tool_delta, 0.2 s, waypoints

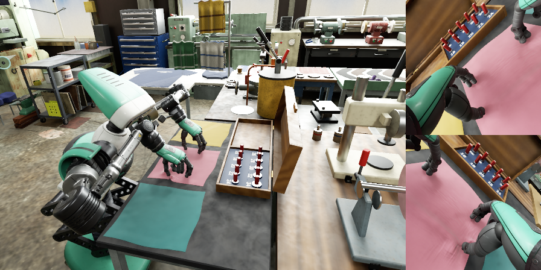R -117 591 796, 0 100 0, 100 0 -7, 56, tips 15 11 125, 23 82 126, 6 82 125, -10 40 66, -22 39 59. L -65 590 971, 0 100 -1, -91 0 41, 56, tips 15 -12 125, 24 -82 125, 6 -82 125, -9 -40 66, -21 -39 59. Base. Camera 606, -2 47 88, 100 3 0

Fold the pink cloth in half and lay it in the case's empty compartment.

R500500503500500500499t500500500i500500500m500500500r500500500l500500500 L500500505499500501501t500500500i500500500m500500500r500500500l500500500 B500500500
